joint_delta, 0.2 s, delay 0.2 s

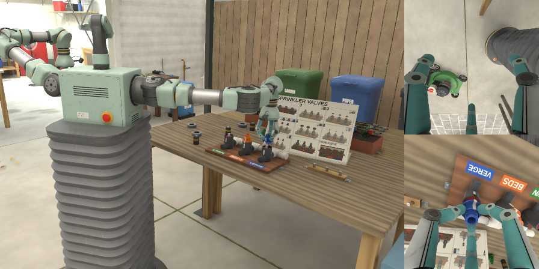R joints 108 95 -105 85 -129 112 84, 310 -662 134, 0 0 -100, 66 76 0, 26, tips 0 -21 145, 18 11 146, -18 10 146. L joints -10 117 26 120 -95 108 -86, 333 384 313, 0 0 -100, 0 -100 0, 142, tips 0 82 147, 71 -41 147, -71 -41 147. Torso joints 397. Base. Camera -1198 -711 644, 92 22 -32, 24 -97 2

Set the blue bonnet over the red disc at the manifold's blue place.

R495500491502512480512485t500512495i483492492m516492492 B500500500
